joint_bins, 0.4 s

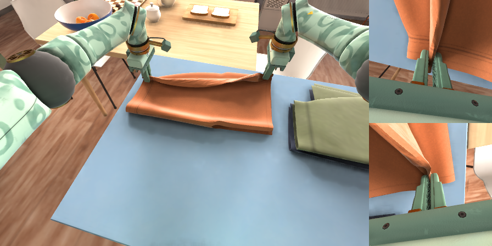R joints 96 21 -94 33 -118 92 -93, 702 -303 44, 9 -4 -100, 98 -19 9, 3. L joints 92 4 -80 29 -133 96 -109, 698 137 37, 8 -2 -100, -96 25 -8, 9. Torso joints 231. Base. Head 0 55. Camera 186 0 474, 57 0 -82, 0 -100 0

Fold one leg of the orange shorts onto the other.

123 105 130 80 131 128 100 0 130 94 142 56 124 119 95 16 129 128 128 128 128 128
